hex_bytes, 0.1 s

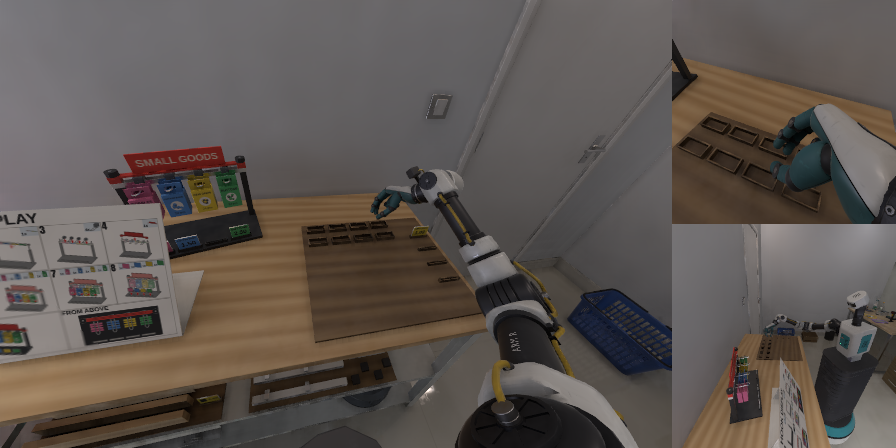R 162 425 603, -55 83 -14, -27 -2 96, 15, tips 15 32 124, 24 62 125, 6 62 125, -10 40 66, -22 39 60. Base. Head -31 33. Camera 539, 4 62 78, 100 -6 0

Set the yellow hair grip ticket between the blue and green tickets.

6CB7C07427D57DC826D6A800800800800800800800800800800800800800800800800800800800800
